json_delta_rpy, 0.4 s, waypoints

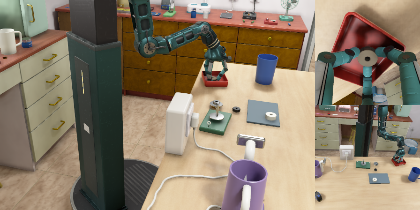R 426 -137 25, 0 0 -100, -80 60 0, 35, tips 0 -25 153, 22 13 152, -22 13 152. Base. Camera -716 -1134 638, 56 69 -46, 78 -62 2

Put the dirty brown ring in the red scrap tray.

{"arm": {"position": {"x": -0.3, "y": -0.1, "z": -2.1}, "rotation": {"roll": 0.0, "pitch": -0.1, "yaw": 0.0}, "grip": 0.13, "thumb": {"thumb_x": 0.0, "thumb_y": 2.0, "thumb_z": -1.2}, "index": {"index_x": -3.1, "index_y": -1.1, "index_z": -1.1}, "middle": {"middle_x": 2.9, "middle_y": -1.0, "middle_z": -1.1}}, "base": {"forward": 0.1, "left": 0.0, "turn_left": 0.0}}
